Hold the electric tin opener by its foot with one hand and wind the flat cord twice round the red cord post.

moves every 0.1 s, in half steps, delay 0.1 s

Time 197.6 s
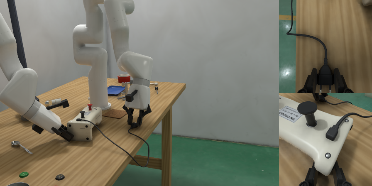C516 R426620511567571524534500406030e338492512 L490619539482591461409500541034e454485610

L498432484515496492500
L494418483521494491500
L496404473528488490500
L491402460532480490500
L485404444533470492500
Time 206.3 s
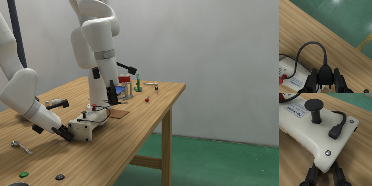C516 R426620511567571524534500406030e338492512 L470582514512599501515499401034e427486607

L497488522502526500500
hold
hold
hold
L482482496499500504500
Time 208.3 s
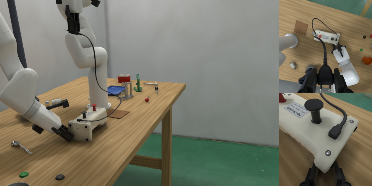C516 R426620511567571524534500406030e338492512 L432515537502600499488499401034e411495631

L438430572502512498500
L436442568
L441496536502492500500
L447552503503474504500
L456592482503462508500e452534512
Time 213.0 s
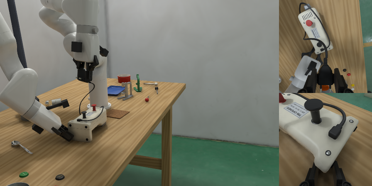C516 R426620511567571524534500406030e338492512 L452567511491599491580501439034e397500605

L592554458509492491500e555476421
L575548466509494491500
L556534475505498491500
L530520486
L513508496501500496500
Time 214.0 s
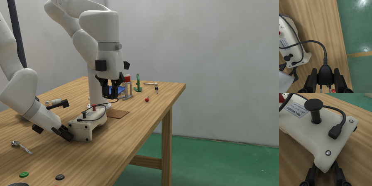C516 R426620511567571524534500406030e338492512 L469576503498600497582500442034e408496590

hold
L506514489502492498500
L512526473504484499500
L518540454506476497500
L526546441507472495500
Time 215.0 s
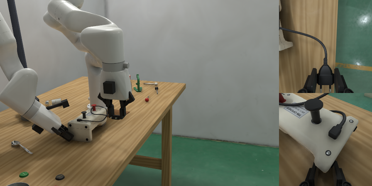C516 R425620511567571524534500406029e338492512 L478591481502600507595500470034e415510560

L517516450502490500500
L510504471
L504500488
hold
hold
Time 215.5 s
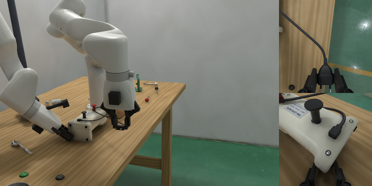C516 R426620511566571524534500406029e338492512 L481594473502600509597501476034e419515554

L500498498
hold
hold
hold
L504502482496496499500
L507504463494490501500
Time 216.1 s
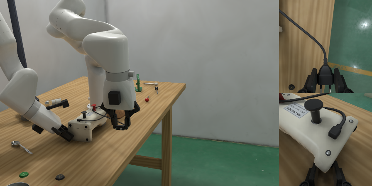C516 R426620511567571524534500406029e338492512 L481593471502600507597500477034e419516553

L510510441492482503500
L514510425488478502500
L517510418486478502500
L515510419486480500500
L515510421486482500500
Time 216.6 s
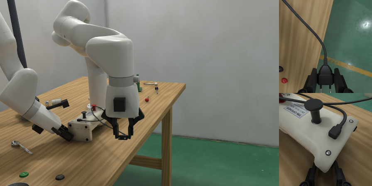C516 R426620511567571524534500406029e338492512 L484596452500600498600500495034e428525545

L512512427488486500500
L509508451
L501502478500504500500
L491496519508520499500
L485494554516532498500
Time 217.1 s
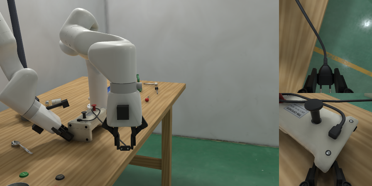C516 R426620511567571524534500406029e338492512 L485597445500600497600500494034e435531541

L480490576521540497500e461462521
L478490586523544495500
L477490594521548493500
L477486594517554494500
L478482592511560495500
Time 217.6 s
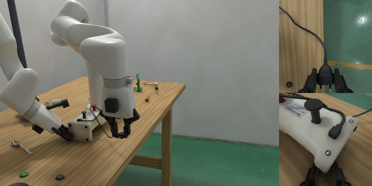C516 R426620511567571524534500406029e338492512 L480595466506599511590499456034e421520550

L482478590504562497500e449430576
L482474588500566500500
L487472585500570502500
L487470581499572504500
L486468577497574506500
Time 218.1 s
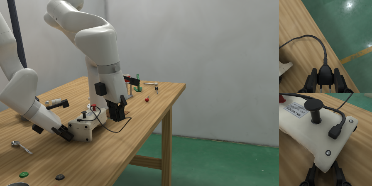C516 R426620511567571524534500406029e338492512 L476587489511599505544499410034e414502571

L490466573497574508500
L491468567499570510500
L493474554501558510500
L495482540503544510500
L497490522503524506500
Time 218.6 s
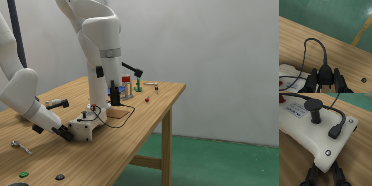C516 R426620511567571524534500406029e338492512 L474581503504600499494499400034e423489593

L499494508502508502500
hold
hold
L502500500500500500500
L497502506500510500500
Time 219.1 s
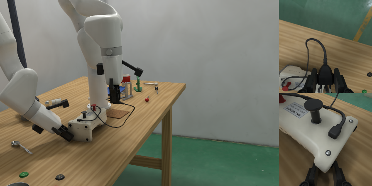C516 R426620511567571524534500406029e338492512 L474580503504600500493500400034e423489593

L492504517500526502500
L484508530502546502500
L478512545502564502500
L470516557502576502500
L469518564501578504500
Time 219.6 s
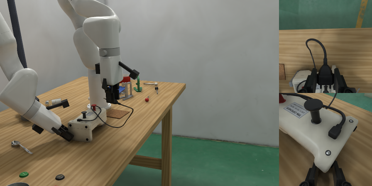C516 R426620511567571524534500406029e338492512 L469583513502600499446500416034e419489601

L466520570503572504500
L459522577504562503500
L455526583502548500500e438528570
L456528589502536500500e437538578
L454528591502524502500e444544587
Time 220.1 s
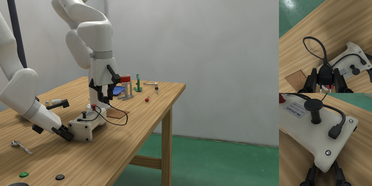C516 R426620511567571524534500406029e338492512 L459589534501600500414500449034e406494618

L450526588500514502500e451554596
L446522586500504502500e456566603
L447516580502492500500e464580606
L449512568502476500500e469582593
L453508546502454500500
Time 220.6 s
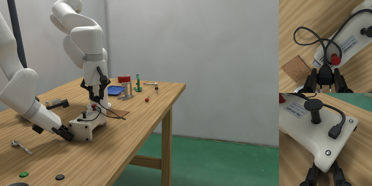C516 R426620511567571524534500406029e338492512 L446594553501600499418500443034e396513645

L459504521502438502500
L462500499502426502500
L464498483502422502500e470522484
L467498475502420500500e465520473
L471500472500420500500e466518467
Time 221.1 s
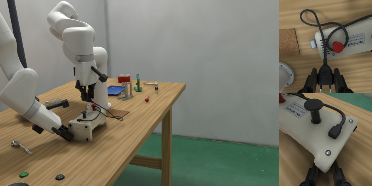C516 R426620511567571524534500406029e338492512 L437594552501600500469500405034e389522647

L476500467500420500500e469512464
L479500463500420502500e470510456
L485500460500422502500e470510452
L491500458500422500500e471510448
L495500459500422500500e473510446
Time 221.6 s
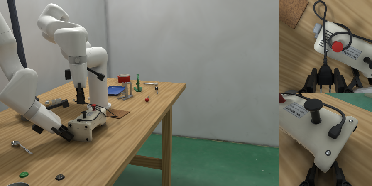C516 R426620511567571524534500406029e338492512 L433594543500600500530500405034e381525636

L502498458500422500500e475510444
L509498461500422500500e476512440
L515500462500422500500e480512439
L519500462498422500500e482512439
L523500467498422500500e486512442
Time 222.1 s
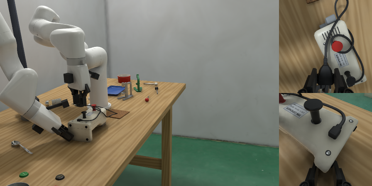C516 R426620511567571524534500406029e338492512 L435594532500600500588500452034e375528621

L528500473498420502500e487514446
L534500474500424500500e492512440
L537500467500432500500e497506431
L541502453506448501500e515476417
L545504437512464502500e541438403
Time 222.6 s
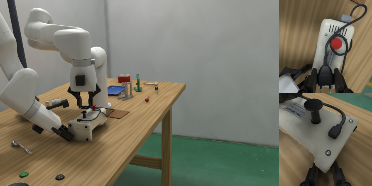C516 R426620511567571524534500406029e338492512 L444594523499600503600500507034e374529604

L547500422512482502500e552438394
L546498413508492499500
L545494407
L545484403500500500500
L540478413498504500500
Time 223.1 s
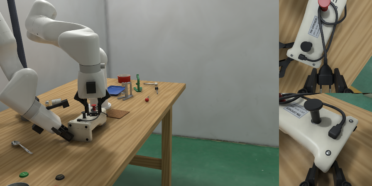C516 R426620511567571524534500406029e338492512 L456593500499600509599500513034e387520578

L529476431498506500500
L516484456
L509492477
hold
hold
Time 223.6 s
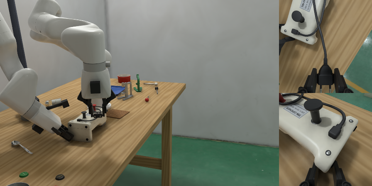C516 R426620511567571524534500406029e338492512 L459590492499600508599500511034e393519570

hold
L511494481
L522490457498502500500
L536484430496502499500
L542482415494502499500
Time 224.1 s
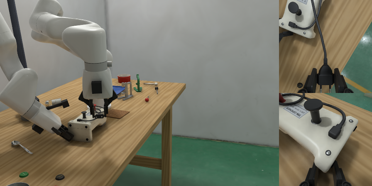C516 R426620511567571524534500406029e338492512 L464588482500600507600500510034e398519564

L546478409494502499500
L544482413494502501500
L536484428
L525488449496500499500
L512492471
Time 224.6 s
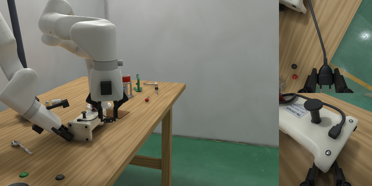C516 R426620511567571524534500406029e338492512 L472584465499600504600500509034e413523551

hold
L502500498498500500500
hold
hold
hold
hold
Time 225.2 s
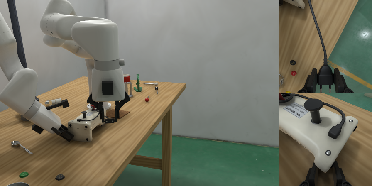C516 R426620511567571524534500406029e338492512 L472584464500600503600500509034e414523551

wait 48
L517500496
L539500495500496500500
L569502497500490500500
L586502503500488500500
L598504519500484500500
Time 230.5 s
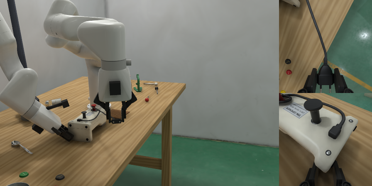C516 R426620511567571524534500406029e338492512 L482584463500600504599500513034e422525547

L600504538498478500500
L594506553500474500500
L587510560502470500500
L582512565504468503500
L582514567506468503500
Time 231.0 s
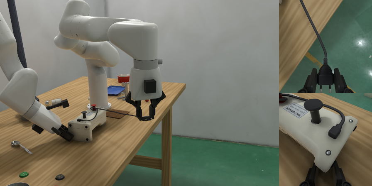C516 R426620511567571524534500406029e338492512 L507586476498600505593500537034e430525544

L581514571506468501500
L577516573504466501500
L570514578500468500500
L566514583500468500500
L555512590500470500500
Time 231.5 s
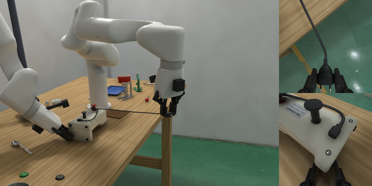C516 R426620511567571524534500406029e338492512 L525590493495600507580500559034e437525543

L546512595500472500500
L537512600500472498500
L531512603500472498500
L524508606500472498500
L518506607500470500500
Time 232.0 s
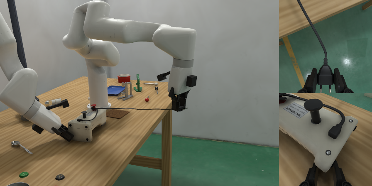C516 R426620511567571524534500406029e338492512 L535593518493600505563500578034e437524544

L512504605500470500500
L510502608500470500500
L506498608500472500500
L500498609502472500500e500500500
L494500608502472500500
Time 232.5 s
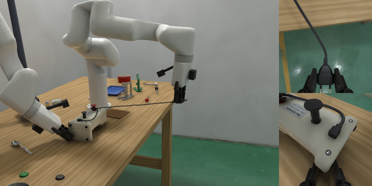C516 R426620511567571524534500406029e338492512 L538593548492600503538501592034e437521545

L486500607502470500500
L474500605500470500500
L463500598500470498500
L451504594502470498500e472508498
L443508591502468500500e472514496
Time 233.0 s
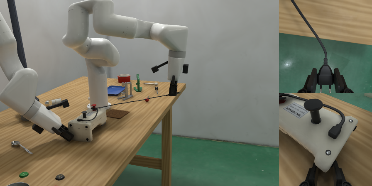C516 R426620511567571524534500406029e338492512 L532594571492600501515501599034e433521546

L442516587500468502500e478514495
L442522585500470502500
L442526583502472500500
L445528579502474500500
L455524565500478500500e499512494
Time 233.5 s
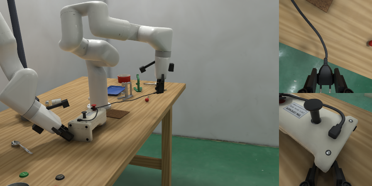C516 R426620511567571524534500406029e338492512 L518598593492600499489500599034e429524545

L468516546500484500500
L483508524
L495504509
hold
hold
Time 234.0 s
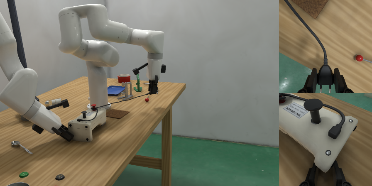C516 R426620511567571524534500406029e338492512 L512602602492600498480500598034e429525545

hold
hold
L492514503499496504500
L479532505499494508500
L468556510496492516500
L467568508495494522500e552488501
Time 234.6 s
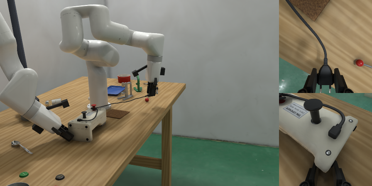C516 R426620511567571524534500406029e338492512 L508609603484599496476500597034e432524545

L473570504492496527500e578486502
L484562496492498527500
L495546495493498523500
L499530496496500518500
hold
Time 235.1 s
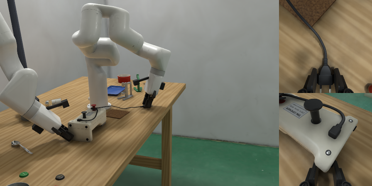C516 R426620511567571524534500406029e338492512 L505621603465593491474500597034e451521546

L500506500499500504500
hold
hold
R500498500500498500524 L498506500500500500528
hold
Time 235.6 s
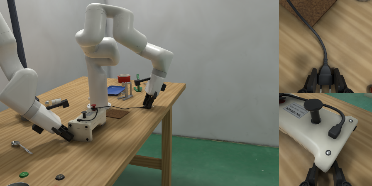C516 R426620511566571524534500406030e338492512 L505621603464593490474500597034e452521546

hold
hold
R498502500
hold
hold
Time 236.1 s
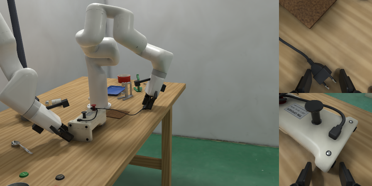C516 R425620511566571524535500406053e338492512 L505622603464593490474500597062e453521546

hold
L500498500
R492494497 L500488500
R483484494 L502470500
R467464488 L508438499
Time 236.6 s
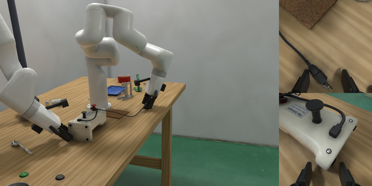C516 R423618510567571524535500406053e336491512 L505618603464593490474500597062e451521546

R454442484 L521410497
R448416479 L555398493e508480513
R450404479 L588404492e544482520
R462412485 L592426492
R471432490 L575450494
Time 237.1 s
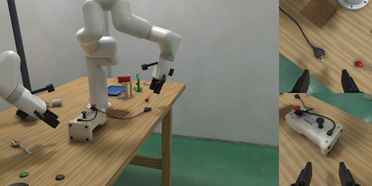C516 R412599506567571524534499406053e310485517 L519598601464593491474500597062e455516550

R484460496 L543476496
L516490498
hold
hold
hold
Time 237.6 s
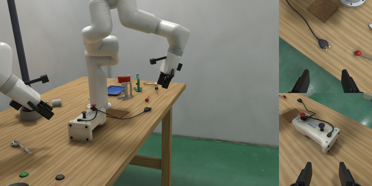C516 R410594506566571524535500406053e303484518 L525594600464593490474500597062e459515552

hold
hold
hold
hold
hold
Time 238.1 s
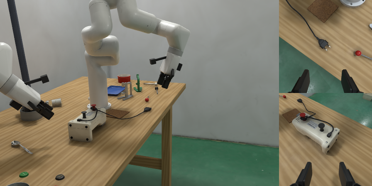C516 R411594506566571524535500406053e303484518 L525594600464593490474500597062e459515552

done
